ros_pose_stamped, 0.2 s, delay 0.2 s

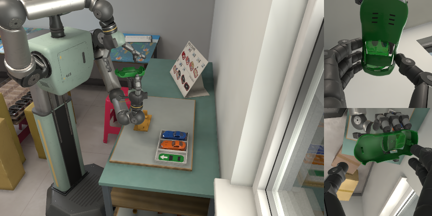R 445 -25 507, 19 16 -97, 68 69 25, 103, tips 0 -61 145, 23 60 147, 0 59 147, -23 97 134. L 477 26 443, -2 4 100, 69 -72 4, 52, tips 0 37 144, 23 -32 146, 0 -33 146, -23 -32 146. Base. Camera 1099 -900 995, -39 74 -55, 88 47 2
right_pose: {position: {x: 0.4446, y: -0.0247, z: 0.5074}, orientation: {x: 0.380, y: 0.916, z: 0.114, w: 0.057}}
right_gripper: {position: 0.1030}
right_thumb: {thumb_x: 0.0000, thumb_y: -0.0613, thumb_z: 0.1454}
right_index: {index_x: 0.0230, index_y: 0.0595, index_z: 0.1467}
right_middle: {middle_x: 0.0000, middle_y: 0.0594, middle_z: 0.1471}
right_ring: {ring_x: -0.0230, ring_y: 0.0972, ring_z: 0.1339}
left_pose: {position: {x: 0.4773, y: 0.0260, z: 0.4432}, orientation: {x: 0.004, y: -0.023, z: -0.927, w: 0.375}}
left_gripper: {position: 0.0522}
left_thumb: {thumb_x: 0.0000, thumb_y: 0.0369, thumb_z: 0.1442}
left_index: {index_x: 0.0230, index_y: -0.0315, index_z: 0.1464}
left_middle: {middle_x: 0.0000, middle_y: -0.0330, middle_z: 0.1463}
left_ring: {ring_x: -0.0230, ring_y: -0.0324, ring_z: 0.1465}
base: {forward: 0.0000, left: 0.0000, turn_left: 0.000}

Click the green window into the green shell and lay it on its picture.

right_pose: {position: {x: 0.4414, y: -0.0293, z: 0.5080}, orientation: {x: 0.372, y: 0.919, z: 0.120, w: 0.055}}
right_gripper: {position: 0.1044}
right_thumb: {thumb_x: 0.0000, thumb_y: -0.0622, thumb_z: 0.1453}
right_index: {index_x: 0.0230, index_y: 0.0600, index_z: 0.1466}
right_middle: {middle_x: 0.0000, middle_y: 0.0599, middle_z: 0.1470}
right_ring: {ring_x: -0.0230, ring_y: 0.0992, ring_z: 0.1319}
left_pose: {position: {x: 0.4774, y: 0.0266, z: 0.4433}, orientation: {x: 0.004, y: -0.023, z: -0.927, w: 0.375}}
left_gripper: {position: 0.0374}
left_thumb: {thumb_x: 0.0000, thumb_y: 0.0024, thumb_z: 0.1324}
left_index: {index_x: 0.0230, index_y: -0.0126, index_z: 0.1415}
left_middle: {middle_x: 0.0000, middle_y: -0.0131, middle_z: 0.1414}
left_ring: {ring_x: -0.0230, ring_y: -0.0125, ring_z: 0.1415}
